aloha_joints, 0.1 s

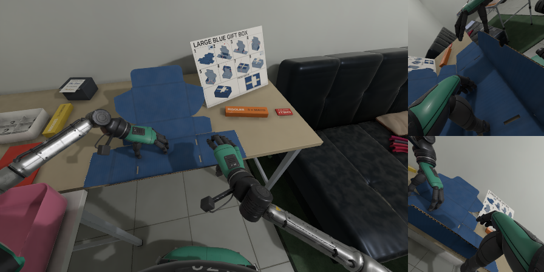R joints 12 39 -56 126 -32 -47 68, 420 -9 868, 52 25 -82, 77 26 58, 96, tips 15 -12 123, 21 106 124, 4 106 125, -13 107 122, -28 104 102. L joints 29 54 -36 95 88 -63 -57, 456 227 817, 0 -1 -100, -29 96 -1, 83, tips 15 2 125, 21 -96 125, 4 -96 125, -12 -97 121, -28 -97 106. Torso joints 281. Base. Head 3 45. Camera 118 5 1332, 65 4 -76, 6 -100 -1
[0.509, 0.948, -0.626, 1.665, 1.538, -1.106, -0.986, 0.87, 0.015, 0.002, 0.125, 0.021, -0.096, 0.125, 0.004, -0.096, 0.125, -0.012, -0.097, 0.121, -0.028, -0.097, 0.106, 0.209, 0.679, -0.969, 2.193, -0.567, -0.813, 1.181, 1.00, 0.015, -0.012, 0.123, 0.021, 0.106, 0.124, 0.004, 0.106, 0.125, -0.013, 0.107, 0.122, -0.028, 0.104, 0.102, 0.281, 0.000, 0.000, 0.000, 0.061, 0.779]

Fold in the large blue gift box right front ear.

[0.503, 0.939, -0.632, 1.652, 1.533, -1.098, -0.996, 0.86, 0.015, 0.003, 0.125, 0.021, -0.096, 0.126, 0.004, -0.096, 0.125, -0.012, -0.097, 0.121, -0.027, -0.096, 0.106, 0.233, 0.697, -0.951, 2.180, -0.524, -0.792, 1.178, 1.00, 0.015, -0.005, 0.124, 0.021, 0.104, 0.124, 0.004, 0.103, 0.125, -0.013, 0.105, 0.122, -0.028, 0.103, 0.103, 0.281, 0.000, 0.000, 0.000, 0.061, 0.779]
